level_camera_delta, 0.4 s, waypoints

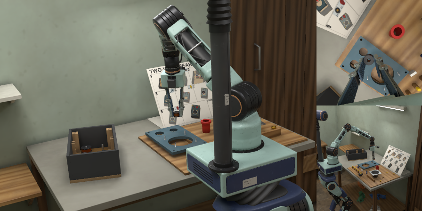R 32 668 1959, 3 100 8, 97 -1 -23, 28. Base. Camera 796, -2 31 95, 100 7 0

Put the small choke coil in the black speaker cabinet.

R348479448500499501489 B500500500
